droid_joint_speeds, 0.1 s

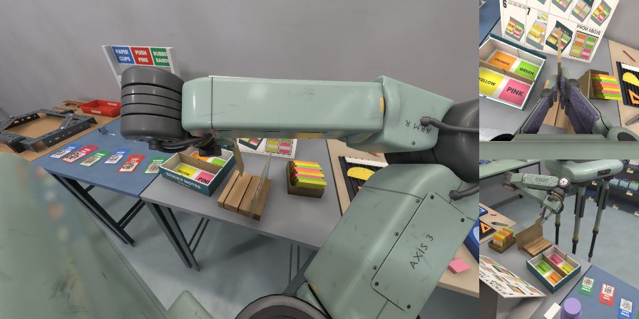R joints 18 121 -50 134 -90 110 85, 497 276 212, 75 19 -64, 44 -86 26, 2. Torso joints 603. Base. Camera 225 50 444, 62 45 -64, 58 -81 0

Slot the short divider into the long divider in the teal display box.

[-0.20, 0.14, -0.01, -0.40, 0.12, 0.14, -2.06, 1.00, 0.002, 0.000, 0.000, 0.00]
